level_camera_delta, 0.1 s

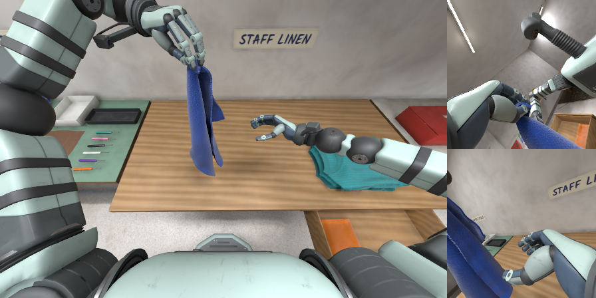R 107 370 331, -94 32 -11, -12 -1 99, 52, tips 12 7 104, 18 72 105, 3 72 105, -11 73 102. L -59 144 294, 56 73 -39, -59 68 44, 0, tips 12 -40 102, 19 -47 106, 3 -49 106, -11 -41 102. Base. Head 0 55. Camera 1518, 0 82 57, 100 0 0

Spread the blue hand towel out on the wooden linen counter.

R486471507499507505501t501500500i500500500m500500500r500500500 L500500500t504480489i498517493m501511495r500499500 B500500500 E500499
